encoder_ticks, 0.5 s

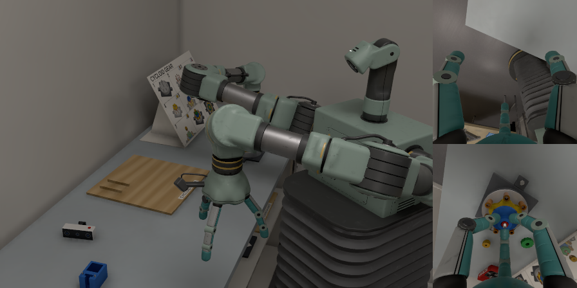R joints 108 49 79 124 52 98 30, -22 -576 71, 0 0 -100, 61 -80 0, 19, tips 0 -18 146, 14 8 146, -17 9 146. L joints 116 16 -99 74 -105 117 -72, 540 73 231, 0 0 -100, 0 -100 0, 142, tips 0 82 147, 71 -41 147, -71 -41 147. Torso joints 300. Base. Camera 1057 787 842, -51 -75 -42, -83 55 3
3281,2608,2946,3455,2641,3158,2386,19,0,-18,146,14,8,146,-17,9,146,3373,2235,919,2895,855,3385,1225,142,0,82,147,71,-41,147,-71,-41,147,300,0,0,2048

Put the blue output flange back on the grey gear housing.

3274,2608,2956,3450,2648,3156,2393,4,0,-8,142,1,3,140,-3,0,138,3373,2235,920,2895,855,3385,1225,142,0,82,147,71,-41,147,-71,-41,147,300,0,0,2048
